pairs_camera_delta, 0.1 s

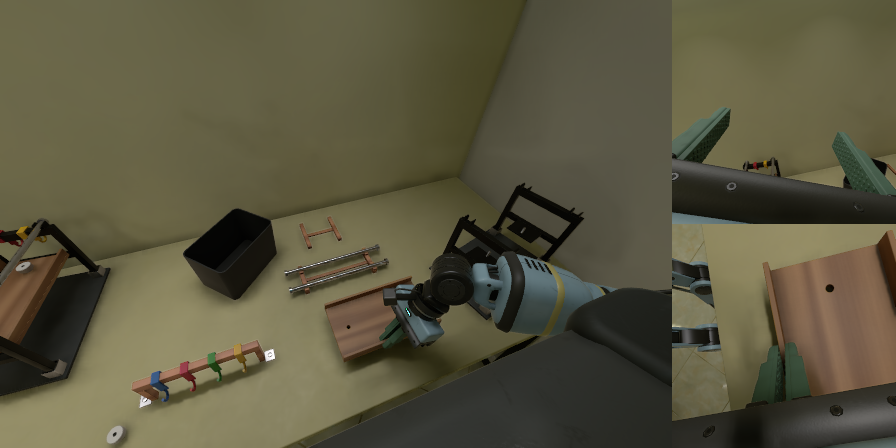R 111 251 576, -44 74 50, -34 -66 67, 5. L -488 -45 73, -23 -63 75, 91 13 39, 110. Base. Head -20 44. Camera 637, 0 -72 -70

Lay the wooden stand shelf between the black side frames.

R: position x=+11 y=-32 z=-24 rotation rx=+0.0 ry=+0.0 rz=-0.7 grip=-5 | L: position x=+0 y=+0 z=+0 | base forward=+0 left=+0 turn_left=+0.0
